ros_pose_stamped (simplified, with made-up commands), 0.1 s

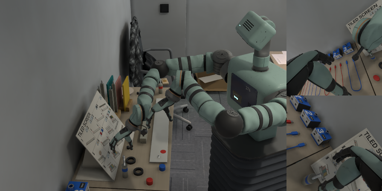R 600 -146 169, 0 0 -100, 98 -18 0, 68, tips 13 -1 105, 18 79 106, 3 80 105. L 467 -8 369, 0 0 -100, -100 0 0, 81, tips 13 10 103, 18 -89 104, 3 -90 105. Base. Camera 887 1061 1146, -27 -83 -49, -94 34 -4
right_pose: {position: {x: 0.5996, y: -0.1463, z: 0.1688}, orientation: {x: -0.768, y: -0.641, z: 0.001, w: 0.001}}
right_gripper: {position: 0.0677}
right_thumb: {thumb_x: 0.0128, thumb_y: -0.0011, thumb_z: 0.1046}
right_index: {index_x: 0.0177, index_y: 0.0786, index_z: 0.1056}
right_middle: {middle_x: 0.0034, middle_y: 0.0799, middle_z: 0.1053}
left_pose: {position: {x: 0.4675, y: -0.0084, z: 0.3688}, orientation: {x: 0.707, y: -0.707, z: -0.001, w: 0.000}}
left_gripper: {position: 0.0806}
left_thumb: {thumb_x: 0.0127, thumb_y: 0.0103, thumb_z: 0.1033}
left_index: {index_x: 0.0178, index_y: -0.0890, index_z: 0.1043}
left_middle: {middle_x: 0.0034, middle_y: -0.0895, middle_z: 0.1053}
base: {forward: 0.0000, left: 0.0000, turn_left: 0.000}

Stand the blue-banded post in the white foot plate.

right_pose: {position: {x: 0.5990, y: -0.1472, z: 0.1490}, orientation: {x: -0.768, y: -0.641, z: 0.000, w: 0.001}}
right_gripper: {position: 0.0486}
right_thumb: {thumb_x: 0.0128, thumb_y: 0.0099, thumb_z: 0.1046}
right_index: {index_x: 0.0177, index_y: 0.0686, index_z: 0.1056}
right_middle: {middle_x: 0.0034, middle_y: 0.0689, middle_z: 0.1053}
left_pose: {position: {x: 0.4674, y: -0.0086, z: 0.3689}, orientation: {x: 0.707, y: -0.707, z: -0.001, w: 0.000}}
base: {forward: 0.0000, left: 0.0002, turn_left: 0.000}
